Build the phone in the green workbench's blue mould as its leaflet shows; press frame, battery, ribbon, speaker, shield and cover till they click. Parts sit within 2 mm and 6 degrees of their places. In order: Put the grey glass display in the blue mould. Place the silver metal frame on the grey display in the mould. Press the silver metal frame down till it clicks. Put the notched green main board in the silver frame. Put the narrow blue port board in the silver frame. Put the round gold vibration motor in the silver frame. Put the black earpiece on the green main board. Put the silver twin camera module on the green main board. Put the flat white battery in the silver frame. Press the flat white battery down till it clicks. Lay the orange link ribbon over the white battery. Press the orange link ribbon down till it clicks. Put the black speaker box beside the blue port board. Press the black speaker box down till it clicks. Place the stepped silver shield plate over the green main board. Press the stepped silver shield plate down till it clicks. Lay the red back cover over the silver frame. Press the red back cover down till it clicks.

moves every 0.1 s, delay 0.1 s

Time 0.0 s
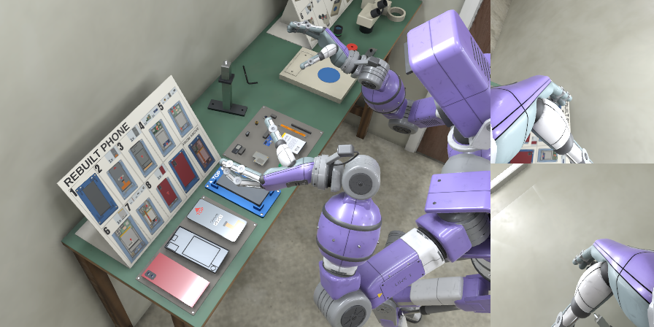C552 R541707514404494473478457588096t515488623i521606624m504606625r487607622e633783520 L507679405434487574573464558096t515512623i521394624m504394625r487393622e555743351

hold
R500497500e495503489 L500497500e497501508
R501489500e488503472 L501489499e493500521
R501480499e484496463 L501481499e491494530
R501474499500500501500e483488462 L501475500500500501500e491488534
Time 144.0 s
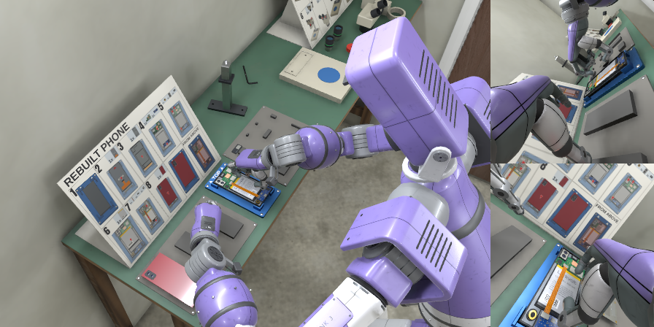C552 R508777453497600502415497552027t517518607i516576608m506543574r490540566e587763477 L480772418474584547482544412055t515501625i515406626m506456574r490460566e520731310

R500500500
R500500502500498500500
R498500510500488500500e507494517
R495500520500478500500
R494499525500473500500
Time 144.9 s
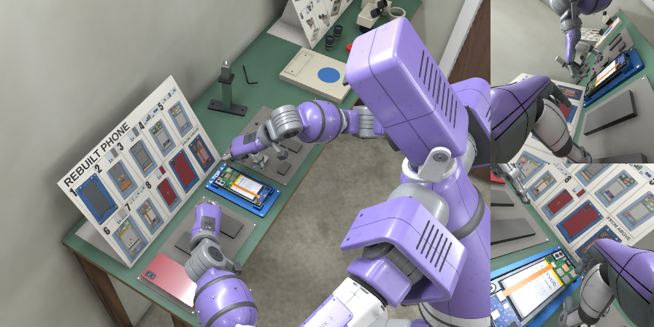C552 R504777467498600501400498501026t516518607i516575608m506543574r490540566e595754494 L480772418474584547482544412055t515501625i515406626m506456574r490460566e520731310

R493499525499473500500
R493499526499473500500
R493500526500472500500
R494500525500472501500
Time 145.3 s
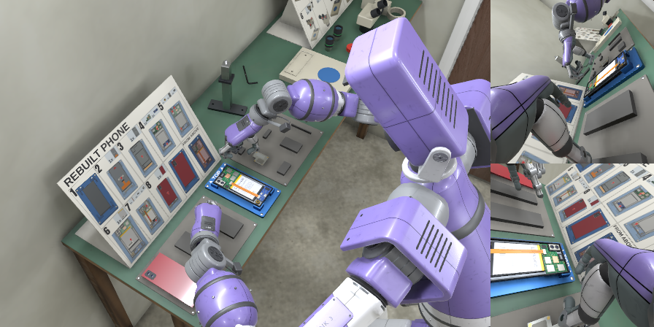C552 R501777478498600499408498461026t516518607i516575608m506543574r490540566e593747499 L480772418474584547482544412055t515501625i515406626m506456574r490460566e520731310

R494500524500472501500
R494503524501472500500
R494505521501475500500
R496503512500484500500
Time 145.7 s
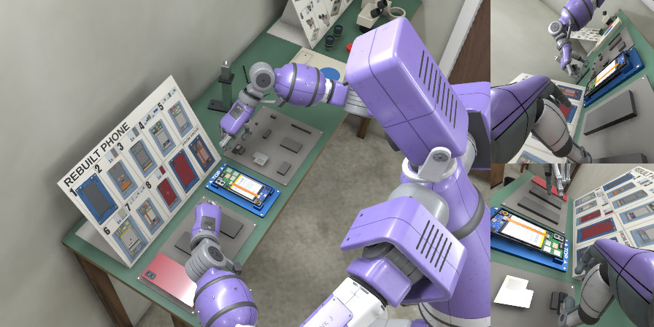C552 R499777489499600499432498427026t516518607i516575608m506543574r490540566e583739497 L480772418474584547482544412055t515501625i515406626m506456574r490460566e520731310

R499501504
hold
hold
hold
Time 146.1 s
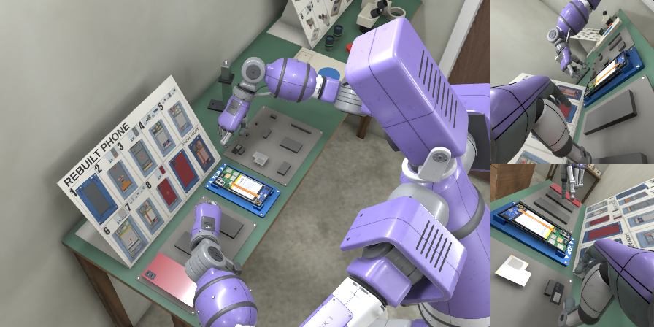C552 R498778491499600498439498421026t516518607i516575608m506543574r490540566e581738496 L480772418474584547482544412055t515501625i515406626m506456574r490460566e520731310

hold
R502506498
R504513497
R504518498500501500500
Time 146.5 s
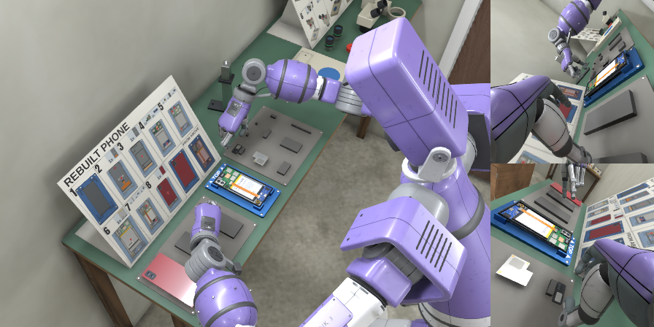C552 R499780490499600499438498421026t516518607i516575608m506543574r490540566e583739496 L480772418474584547482544412055t515501625i515406626m506456574r490460566e520731310

R503519499
R502517499
R500512499
R500507500
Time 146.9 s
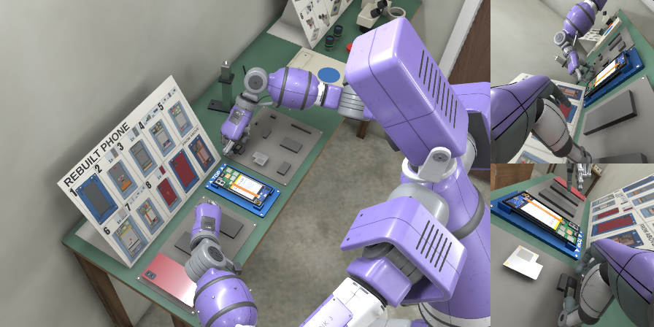C552 R500787490499600499438498422026t516518607i516575608m506543574r490540566e584742495 L480772418475584547482544412055t515501625i515406626m506456574r490460566e520731310

hold
hold
Rt501505500i501495500
hold
Ri501495500
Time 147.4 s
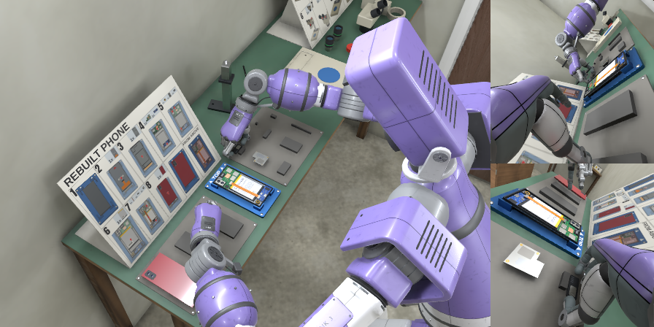C552 R500788490499600499438498422023t516521607i517573608m506543574r490540566e584743495 L480772418474584547482544412055t515501625i515406626m506456574r490460566e520731310

Ri500495500
Ri500495500
Rt500497500i500499500
Rt499500499i500498498m500500498r500500499
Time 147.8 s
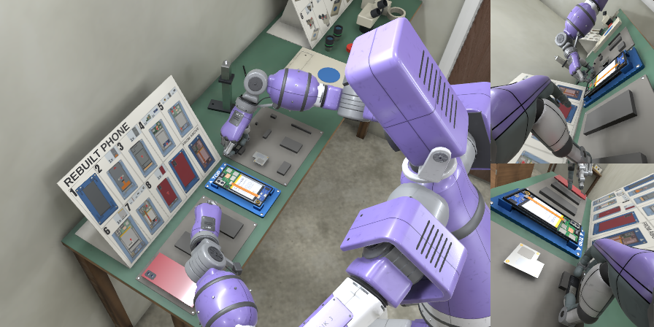C552 R500788490499600499438498422020t517522606i517569608m506543574r490540566e584743495 L480772418474584547482544412055t515501625i515406626m506456574r490460566e520731310

Rt499502499i500497498m500500497r500500497
Rt500504499i501495498m500500497
Ri501495499m500500497r500500497
Ri501494499m500500497r500500497
Rm500500497r500500497
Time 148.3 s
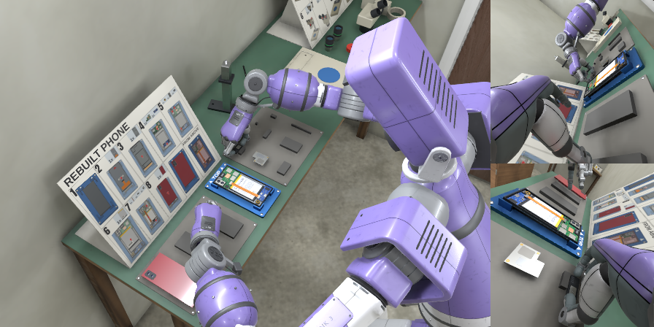C552 R500788490499600499438498422019t517523606i517569608m506544571r490540563e584743495 L480772418474584547482544412055t515501625i515406626m506456574r490460566e520731310

Rm500500497r500500497
R500499499
R500497499m500500497r500501498
R500492500
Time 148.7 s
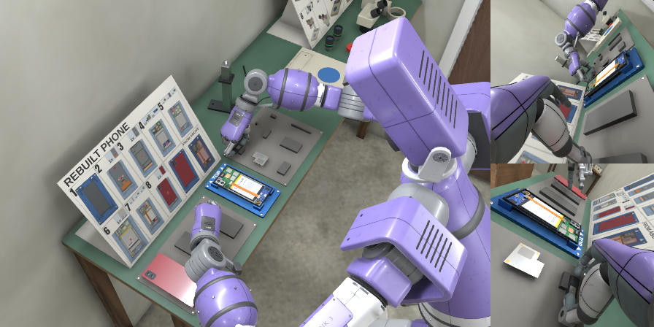C552 R500788490499600499438498422019t517523607i517569608m506544567r490540559e584743495 L480772418474584547482544412055t515501625i515406626m506456574r490460566e520731310

R500487499
R504485491m500501499r500501499
R511485478
R517488466
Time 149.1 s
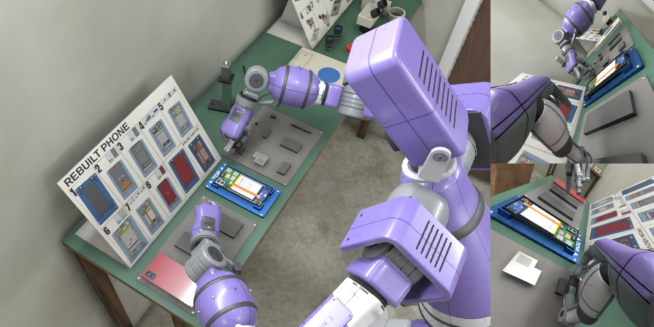C552 R501782487499600499438498422019t517523607i517569608m506544565r490542558e587743497 L480772418474584547482544412055t515501625i515406626m506456574r490460566e520731310

R521492457e521512505
R523497452
R525500449500500499500
R523501453
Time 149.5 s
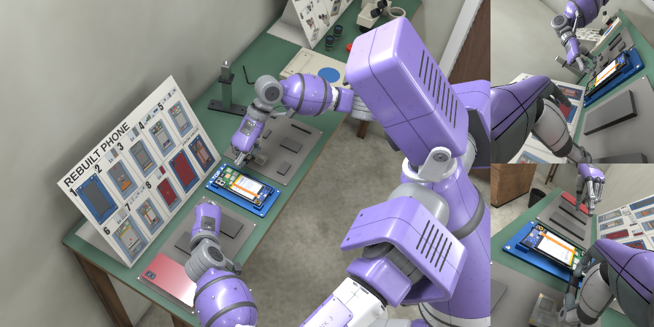C552 R510779468498600499438499422019t517523607i517569608m506545565r490542558e595749498 L480772418474584547482544412055t515501625i515406626m506456574r490460566e520731310

R520501458
R517503465499500500500
R513505473
R507504484
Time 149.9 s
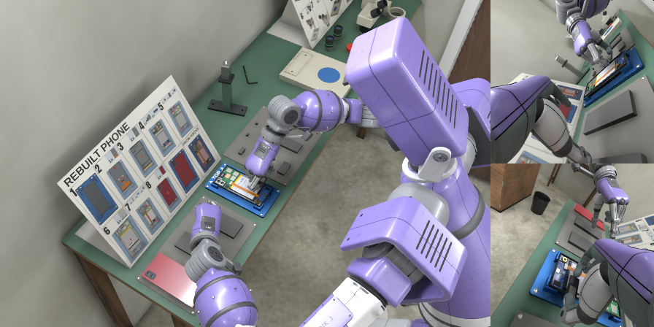C552 R518780452499600499437499422019t517523607i517569608m506545565r490542558e598753496 L480772418475584547482544412055t515501625i515406626m506456574r490460566e520731310

R503502494
hold
hold
hold
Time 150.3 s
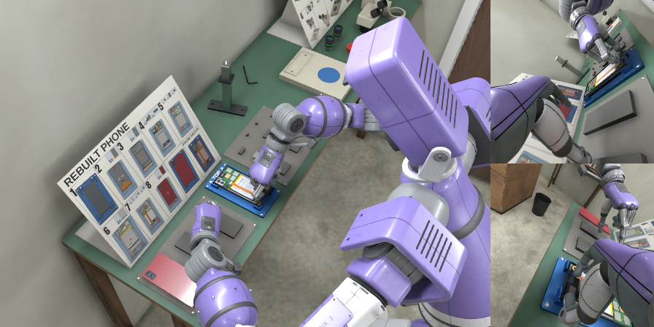C552 R520781448499600499437498422019t517523607i517569608m506545565r490542558e599754496 L480772418474584547482544412055t515501625i515406626m506456574r490460566e520731310

hold
R499502500500499500500
R499504500500498500500
R499503500500498500500
R500501500
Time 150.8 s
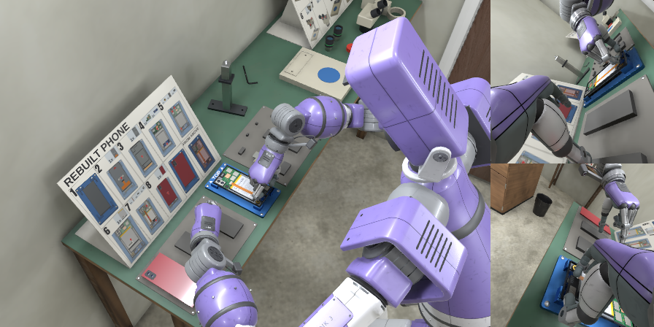C552 R520782448499600499438498421019t517523607i517569608m506545565r490542558e599754495 L480772418474584547482544412055t515501625i515406626m506456574r490460566e520731310

hold
hold
Rt499502499i501496498
Rt499501500i500498500
Rt500499500i500501500
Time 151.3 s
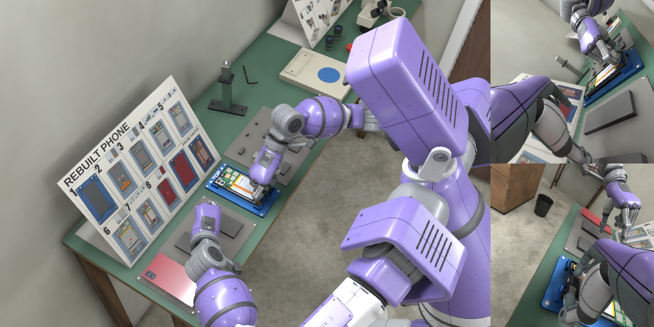C552 R520782448499600499439498421019t517523607i517569608m506545565r490542558e599754495 L480772418474584547482544412055t515501625i515406626m506456574r490460566e520731310

Rt500498500i500502500
Rt500497500i500503500
Ri499504500m500499504r500499503
Ri499503499m500500506r500499505
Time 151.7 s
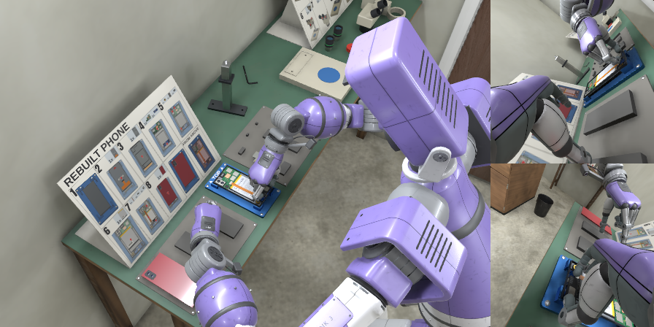C552 R520782448499600499439498421022t517521607i517571609m506545565r490542558e599754495 L480772418474584547482544412055t515501625i515406626m506456574r490460566e520731310

Rm500500506r500499506
R500499500t499500499m500500505r500499505
R499496501m500499504
R498492501r500500502
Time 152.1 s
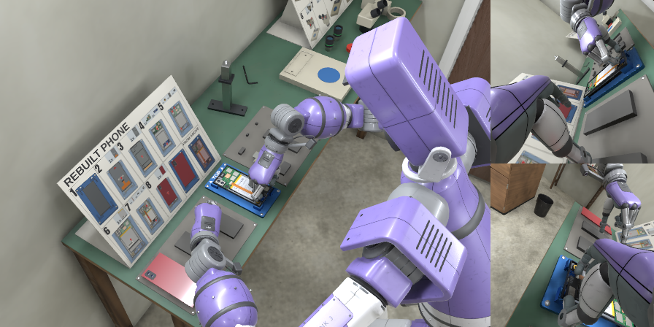C552 R520782448499600499439498421025t517520607i516574608m506544571r490541564e599754495 L480772418474584547482544412055t515501625i515406626m506456574r490460566e520731310

R495492504
R493494506
R494496505
hold
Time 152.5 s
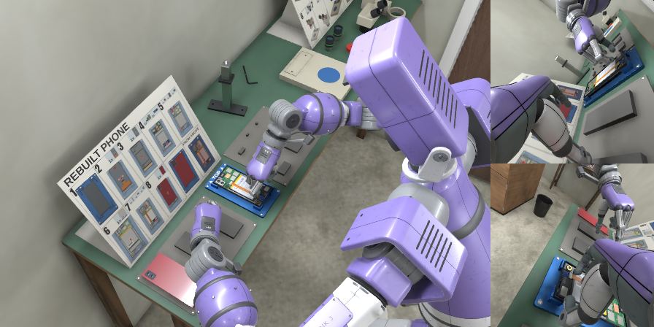C552 R517779450499600499439498421024t516520606i516574608m506543574r490541566e596752496 L480772418474584547482544412055t515501625i515406626m506456574r490460566e520731310

hold
hold
R501501499499499501500t501505500i501494500
R502502498499498501500t501510500i501489500
R502503498500497500500t501510500i501489500
